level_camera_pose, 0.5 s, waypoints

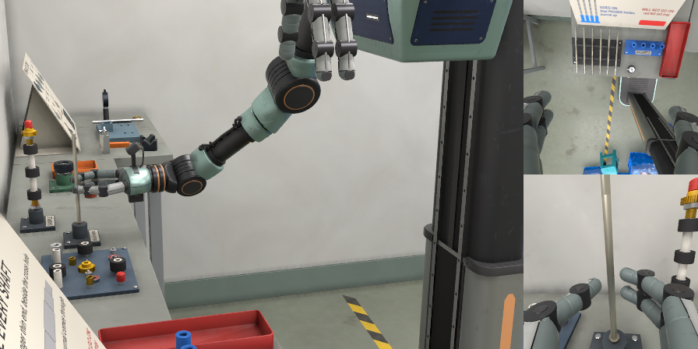R -378 465 1509, -93 0 -37, -37 0 93, 20, tips 0 -19 145, 12 18 147, -12 18 147. L 49 97 775, 0 100 0, -27 0 96, 126, tips 0 75 145, 12 -74 147, -12 -74 147. Base. Camera 1436, 0 28 96, 100 0 0
R405616627407500463463500593020t500500500i500500500m500500500 L512524444500600500473500596126t500500500i500500500m500500500 B500500500

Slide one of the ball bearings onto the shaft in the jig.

R417614632407500463463500593021t500499500
